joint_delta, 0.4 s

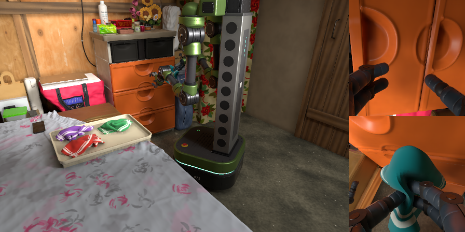R joints 37 -14 138 75 -101 77, 442 -264 707, 71 19 -68, -4 -95 -31, 2, tips 0 -9 143, 12 8 148, -12 11 146. L joints -33 -5 118 -2 -75 2, 540 -62 659, 84 -49 -21, -18 11 -98, 49, tips 0 34 146, 12 -32 147, -12 -33 146. Torso joints 309. Base. Camera -500 1521 1192, 43 -80 -41, -88 -47 0

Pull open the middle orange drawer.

R500500500500501501498t500523486i500476487m500481491 L492499408494625513491t500498500i500503500m500503500 B500500500
